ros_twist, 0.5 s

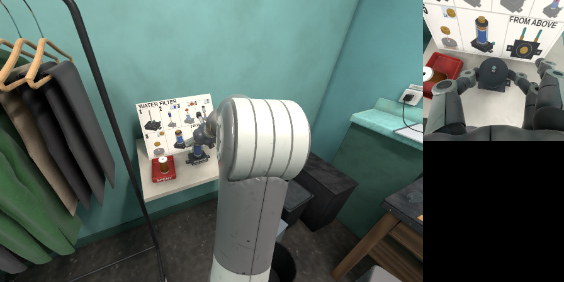R 599 -318 120, 70 -12 -71, -18 -98 -1, 52, tips 0 -39 176, 30 95 176, 0 36 178, -30 97 176. Base. Head -41 33. Camera 7 99 601, 63 -54 -55, -65 -76 0

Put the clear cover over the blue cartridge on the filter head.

twist: {linear: {x: 0.001, y: -0.002, z: 0.037}, angular: {x: 0.00, y: 0.00, z: 0.00}}
gripper: {position: 0.057}
thumb: {thumb_x: 0.000, thumb_y: 0.003, thumb_z: 0.000}
index: {index_x: 0.000, index_y: 0.061, index_z: -0.040}
middle: {middle_x: 0.000, middle_y: -0.003, middle_z: 0.001}
ring: {ring_x: 0.000, ring_y: 0.055, ring_z: -0.038}
cmd_vel: {linear: {x: 0.000, y: 0.000}, angular: {z: 0.000}}
head: {pan: 0.00, tilt: 0.00}
